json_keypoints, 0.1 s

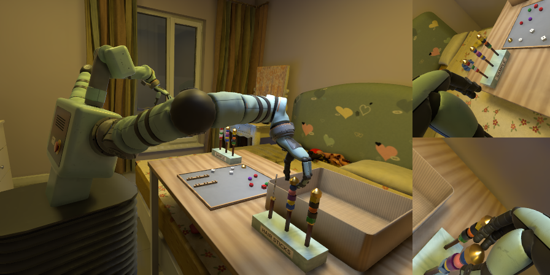R 407 -621 974, -1 -1 -100, -27 -96 1, 32, tips 12 17 105, 18 61 106, 3 61 106. L 530 240 1078, 0 0 -100, -77 64 0, 81, tips 13 10 103, 18 -89 104, 3 -90 105. Base. Camera -140 -858 1209, 66 71 -23, 74 -67 5
{"right": {"points": [407.4, -620.4, 1094.2, 413.6, -596.2, 974.0, 399.6, -645.9, 974.4], "thumb": [12.0, 17.1, 104.7], "index": [18.1, 61.4, 105.8], "middle": [3.0, 61.1, 105.6]}, "left": {"points": [529.7, 240.4, 1197.7, 491.1, 272.3, 1077.6, 568.4, 207.9, 1077.8], "thumb": [12.8, 10.3, 103.3], "index": [17.8, -89.0, 104.3], "middle": [3.4, -89.5, 105.2]}, "base": [0.0, 0.0, 0.000]}

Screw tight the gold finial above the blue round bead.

{"right": {"points": [407.9, -621.7, 1093.2, 409.4, -595.7, 973.2, 405.1, -647.1, 973.1], "thumb": [12.2, 17.2, 104.8], "index": [18.1, 61.5, 105.7], "middle": [3.1, 61.2, 105.6]}, "left": {"points": [529.9, 240.3, 1197.6, 491.3, 272.2, 1077.5, 568.6, 207.8, 1077.6]}}
